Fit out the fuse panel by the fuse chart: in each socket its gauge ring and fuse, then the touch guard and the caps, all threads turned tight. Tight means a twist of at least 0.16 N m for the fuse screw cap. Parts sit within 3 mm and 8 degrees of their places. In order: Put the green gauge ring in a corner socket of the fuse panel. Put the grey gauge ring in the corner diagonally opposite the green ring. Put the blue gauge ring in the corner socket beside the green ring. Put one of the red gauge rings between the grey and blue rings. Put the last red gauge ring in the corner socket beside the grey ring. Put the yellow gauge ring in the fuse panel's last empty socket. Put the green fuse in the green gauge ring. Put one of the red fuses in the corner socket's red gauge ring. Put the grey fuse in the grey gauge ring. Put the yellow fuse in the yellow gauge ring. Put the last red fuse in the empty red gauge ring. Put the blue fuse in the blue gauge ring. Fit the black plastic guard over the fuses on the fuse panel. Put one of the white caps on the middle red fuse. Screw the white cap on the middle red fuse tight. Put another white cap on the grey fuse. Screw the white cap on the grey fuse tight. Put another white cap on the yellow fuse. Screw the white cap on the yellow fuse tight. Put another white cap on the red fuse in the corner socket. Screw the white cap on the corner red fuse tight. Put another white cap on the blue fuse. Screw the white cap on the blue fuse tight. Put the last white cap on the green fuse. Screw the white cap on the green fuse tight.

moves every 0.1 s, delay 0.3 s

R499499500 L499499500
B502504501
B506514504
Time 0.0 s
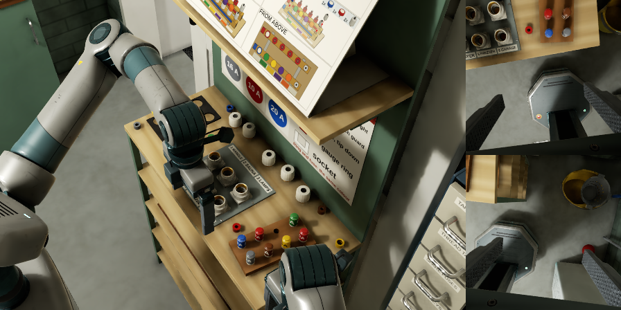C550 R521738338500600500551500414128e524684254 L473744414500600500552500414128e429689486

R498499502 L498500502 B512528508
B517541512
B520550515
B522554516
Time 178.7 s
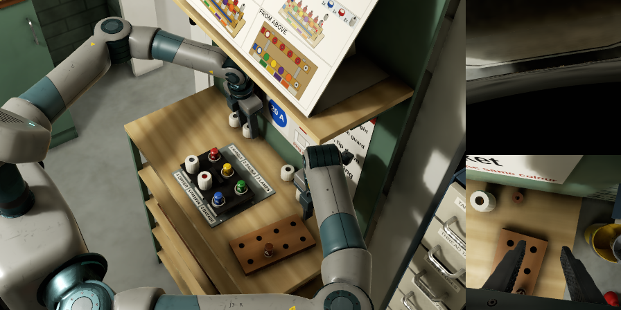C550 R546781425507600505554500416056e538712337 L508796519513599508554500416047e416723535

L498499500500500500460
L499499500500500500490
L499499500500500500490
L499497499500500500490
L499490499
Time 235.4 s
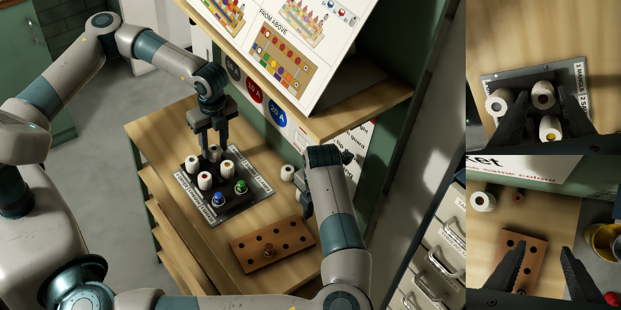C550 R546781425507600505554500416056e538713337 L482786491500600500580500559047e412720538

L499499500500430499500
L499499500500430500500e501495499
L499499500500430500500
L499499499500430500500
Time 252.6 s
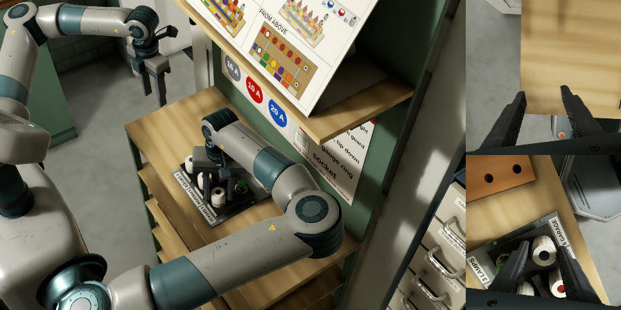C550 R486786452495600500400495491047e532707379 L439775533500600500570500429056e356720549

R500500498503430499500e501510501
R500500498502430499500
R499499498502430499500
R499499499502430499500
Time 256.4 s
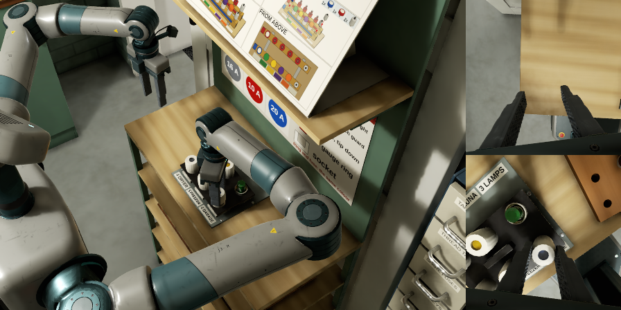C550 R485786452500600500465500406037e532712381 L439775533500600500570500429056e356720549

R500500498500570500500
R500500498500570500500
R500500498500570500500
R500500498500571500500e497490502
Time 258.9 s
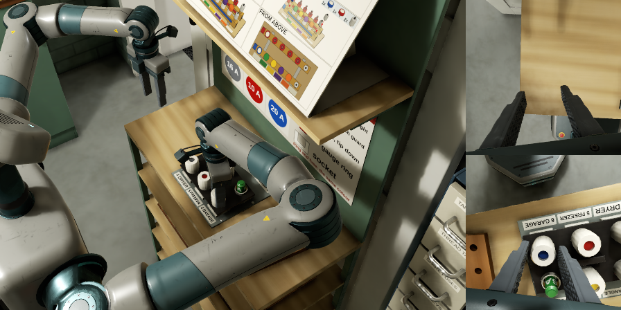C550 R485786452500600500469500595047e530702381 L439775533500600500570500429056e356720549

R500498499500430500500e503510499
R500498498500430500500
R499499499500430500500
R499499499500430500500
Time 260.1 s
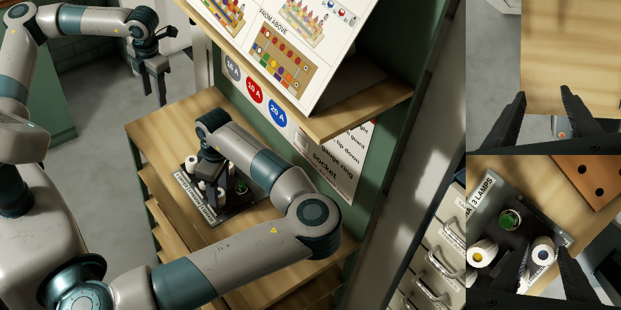C550 R485786452500600500476500403047e532713381 L439775533500600500570500429056e356720549

R500499499500430500500e500507502
R500500498500430500500
R500500498500430499500
R500499498500430499500
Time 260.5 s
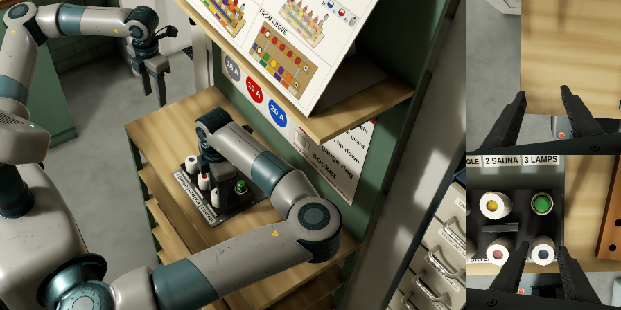C550 R485786452500600500557500418047e532715381 L439775533500600500570500429056e356720549

R500499499500430500500e500507502
R499499499500439500500
R499500499500460500500
hold
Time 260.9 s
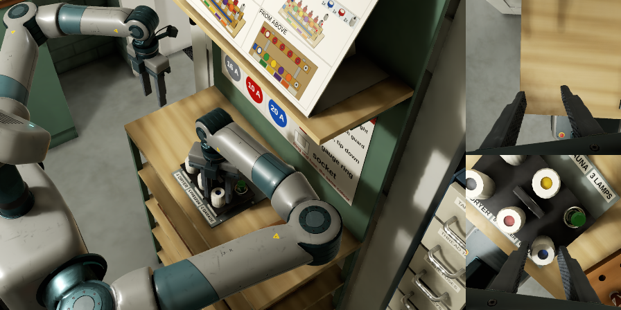C550 R486786452500600500599500486047e533718381 L439775533500600500570500429056e356720549

hold
hold
hold
R500499498500500500460
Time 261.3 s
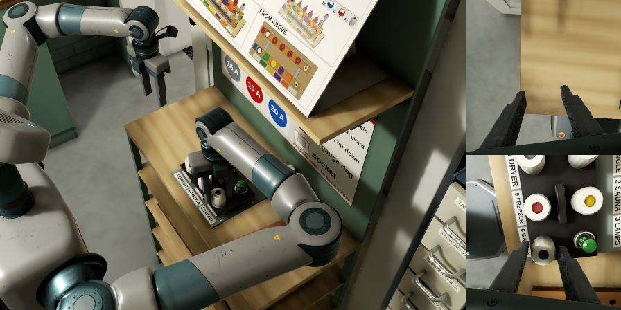C550 R485786452500600500595500531047e533719381 L439775533500600500570500429056e356720549

R500499498500500500460
R500499498500500500490
R500499498500500500490
R500499498500508500490
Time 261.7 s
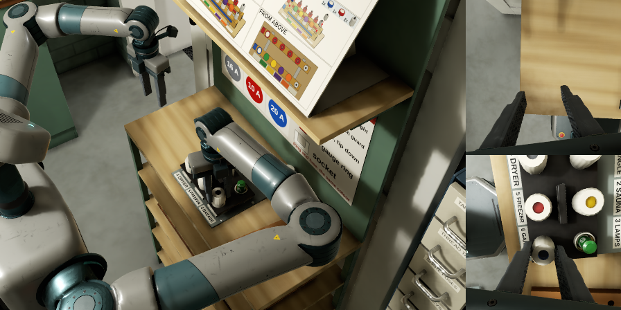C550 R485786452500600500595500532037e533719381 L439775533500600500570500429056e356720549

R500499498500530500500
R500499498500551500500e498494502
R500499499500564500500
R500499499500569500500
R500499498500570500500
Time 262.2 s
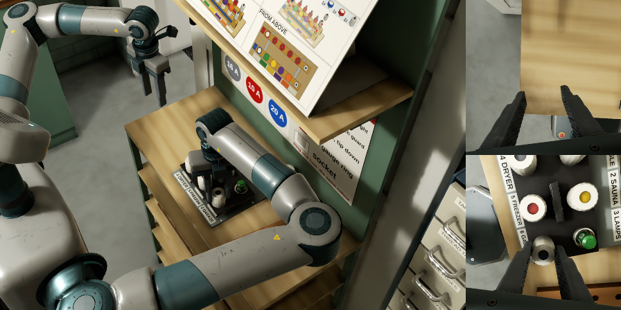C550 R485786452500600500599500513037e533719381 L439775533500600500570500429056e356720549

R500499498500570500500
R500499498500570500500e499492500
R500499498500570500500
R500499498500570500500
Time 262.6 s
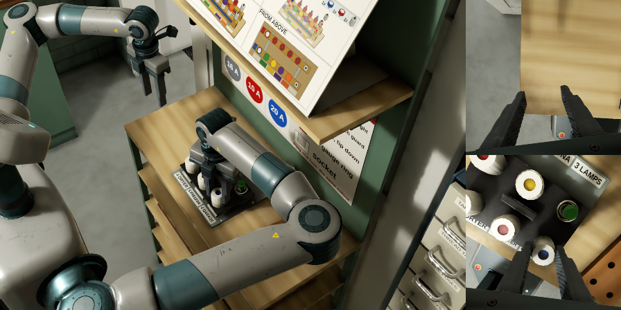C550 R485786452500600500571500430037e532716381 L439775533500600500570500429056e356720549

R500499498500570500500
R500499498500571500500e499492500
R500499498500571500500
R500499499500570500500
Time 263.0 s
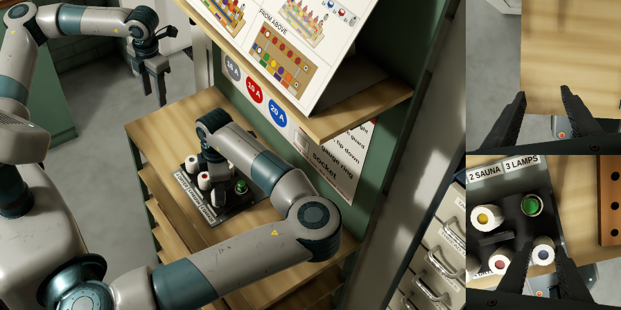C550 R485786452500600500506500400037e532714381 L439775533500600500570500429056e356720549

R500499499500570500500
R500499498500570500500e498491501
R500499498500570500500
R500499498500570500500
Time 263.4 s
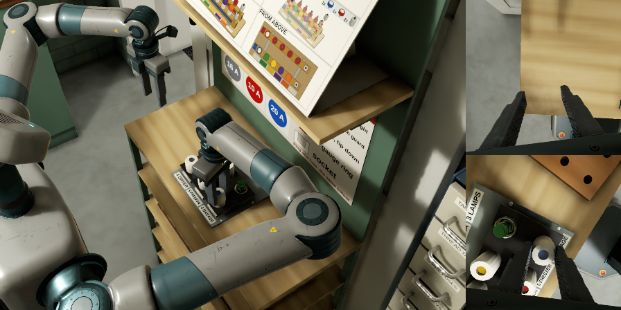C550 R485786452500600500430500429037e532711381 L439775533500600500570500429056e356720549

R500499498500570500500
R500499498500571500500e497491502
R500499499500571500500
R500499499500570500500
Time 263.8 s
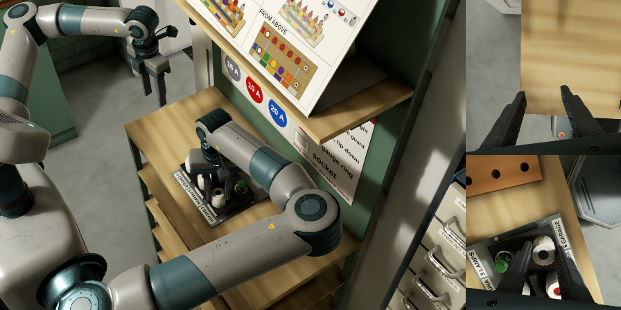C550 R485786452500600500400500504037e531708381 L439775533500600500570500429056e356720549

R500499499500570500500
R500499498500570500500e496488502
R500499498500562500500
R500499498500540500500
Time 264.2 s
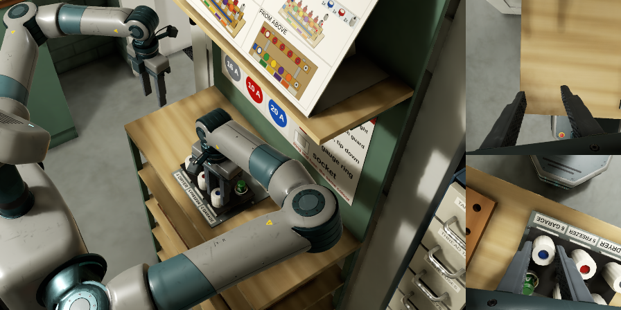C550 R485786452500600500444500583037e530704381 L439775533500600500570500429056e356720549

R500499498500519500500
hold
hold
hold
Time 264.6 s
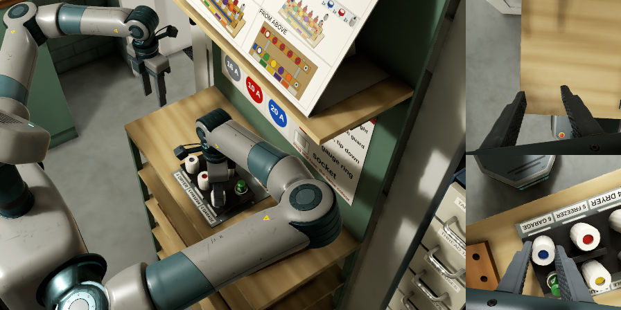C550 R485787452500600500495500600037e529701381 L439775533500600500570500429056e356720549

R500499499500500500510
hold
hold
hold
R499499498500499500500
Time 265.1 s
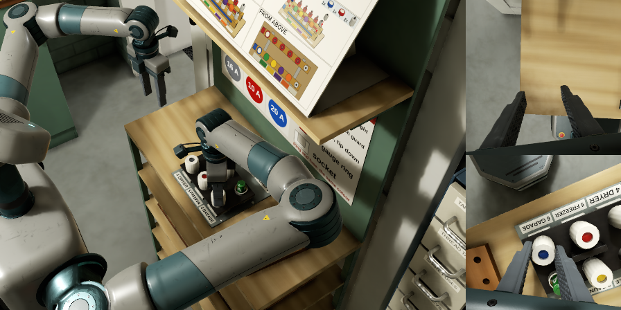C550 R485787452500600500497500600046e529701381 L439775533500600500570500429056e356720549

R499499498500481500500
R499499498500459500500
R500499499500441500500
R500498499501433500500e503511499
R500498499501431500500
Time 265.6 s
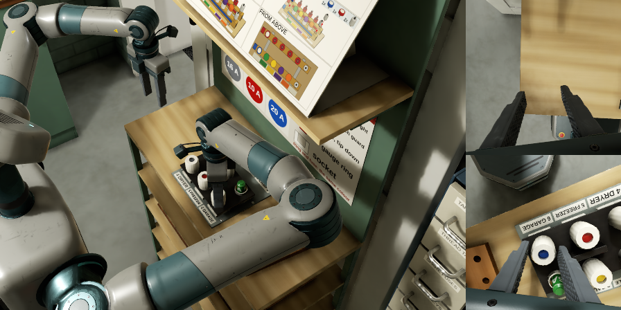C550 R485786452500600500492500600047e529701381 L439775533500600500570500429056e356720549

R500498499501430500500
R500498499500430500500
R500499499500430500500e502508500
R499499499500430500500
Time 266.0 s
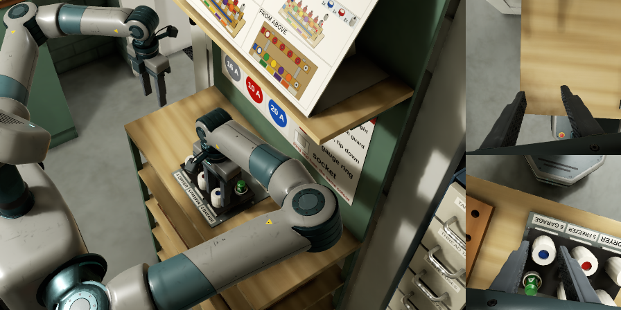C550 R485786452500600500427500568047e530705381 L439775533500600500570500429056e356720549

R499499499500431500500
R499499498500431500500
R500499498500430500500
R500499499500430500500
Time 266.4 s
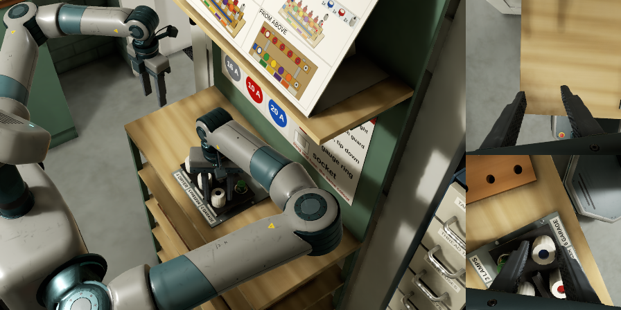C550 R485786452500600500402500482047e531708381 L439775533500600500570500429056e356720549

R500500499500430500500e501508501
R500499499500430500500
R499499498500430500500
R499499498500430500500
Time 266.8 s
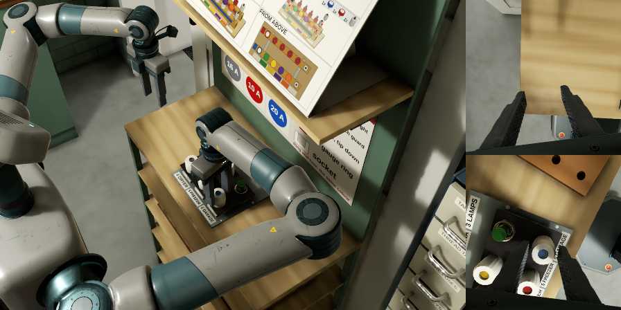C550 R485786452500600500439500421047e532711381 L439775533500600500570500429056e356720549

R500500498500431500500e502508499
R500499499500431500500
R500499499500431500500
R500500499500430500500
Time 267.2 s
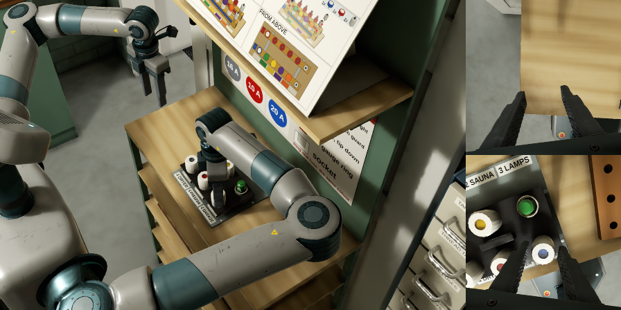C550 R485786452500600500527500404047e532715381 L439775533500600500570500429056e356720549

R500500499500431500500e501507500
R500499499500449500500
R499499499500471500500
hold
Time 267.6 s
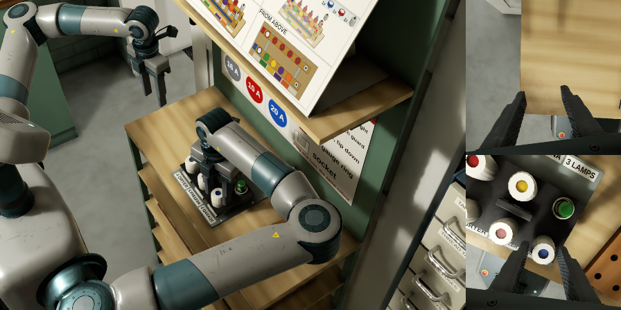C550 R485786452500600500589500455047e533717381 L439775533500600500570500429056e356720549

hold
R500499498
hold
R500499498501501500460
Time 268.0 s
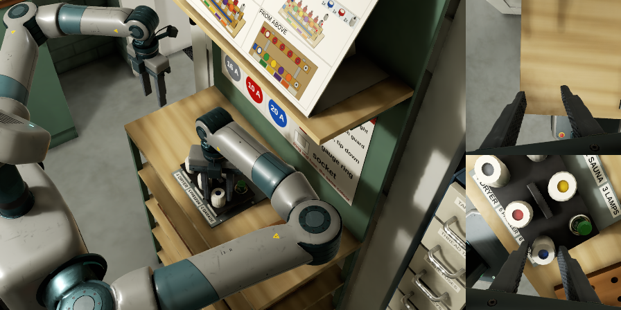C550 R485786452500600500599500488047e532717382 L439775533500600500570500429056e356720549

R500499499501500500460
R500499499500500500460
R500499499500500500490
R500499499500509500490
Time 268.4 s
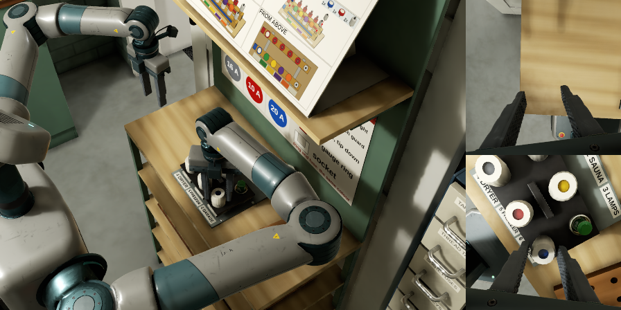C550 R485786452500600500599500488036e533717381 L439775533500600500570500429056e356720549

R500500499500530500490
R500500499500551500500
R500500499500564500500
R500500499500568500500e499492500
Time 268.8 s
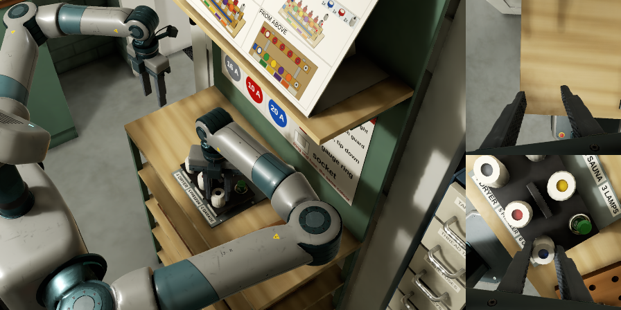C550 R485786452500600500597500477036e533717381 L439775533500600500570500429056e356720549

R500500499500569500500
R500500499500570500500
R500500499500570500500
R500500499500570500500
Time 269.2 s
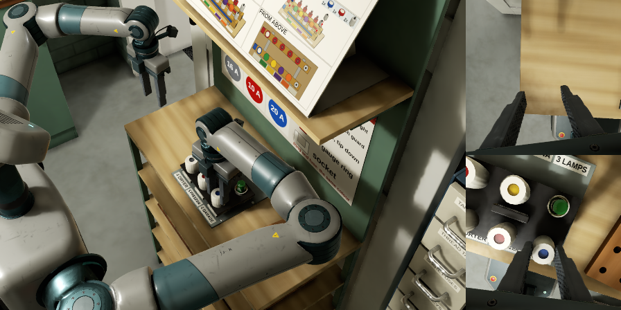C550 R485786452500600500562500421036e532716381 L439775533500600500570500429056e356720549

R500500498500570500500e499493500
R500500498500570500500
R500500498500570500500
R500500498500570500500
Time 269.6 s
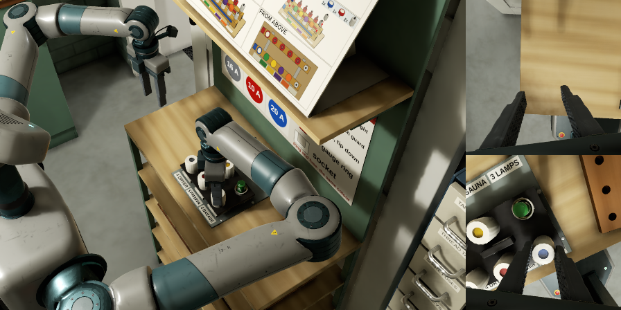C550 R485786452500600500473500404036e532713381 L439775533500600500570500429056e356720549

R500500498500570500500e498492501
R500500498500570500500
R500500498500570500500
R500500498500570500500
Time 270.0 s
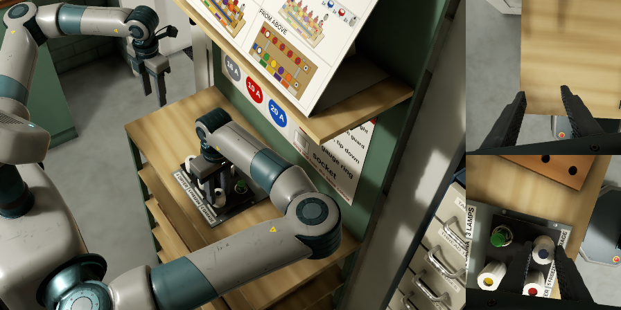C550 R485786452500600500416500446036e532711381 L439775533500600500570500429056e356720549

R500500498500570500500e498491501
R500500498500570500500
R500500498500569500500
R500500498500570500500
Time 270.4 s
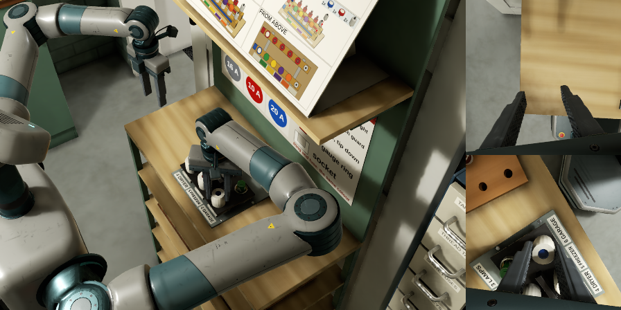C550 R485786452500600500403500525036e531708381 L439775533500600500570500429056e356720549

R499500498500570500500e497489501
R500500499500563500490
R500499499500542500490
R500499499500520500490
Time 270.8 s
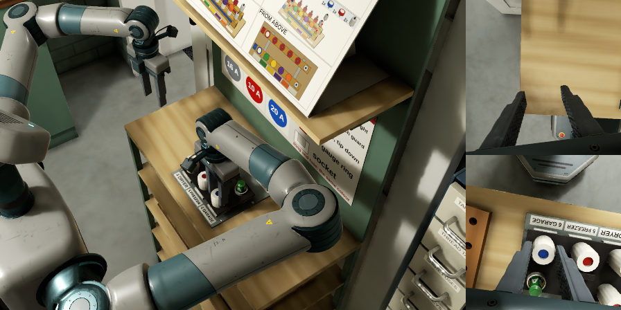C550 R485786452500600500462500592038e530704381 L439775533500600500570500429056e356720549

R500499499500507500490
R500499498500502500490
hold
hold
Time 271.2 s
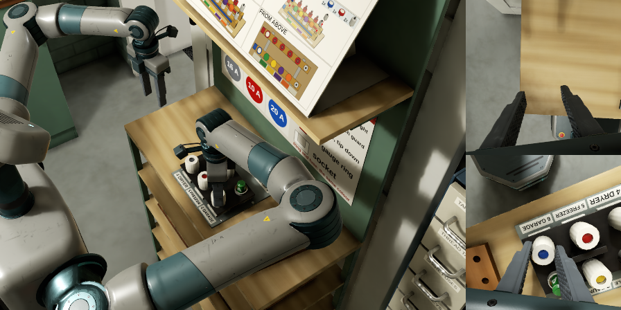C550 R485787452500600500496500600037e530702381 L439775533500600500570500429056e356720549

hold
R500499498500512499500
R500499498500521499500
R500499499500520500500
R500499498500512500500
hold
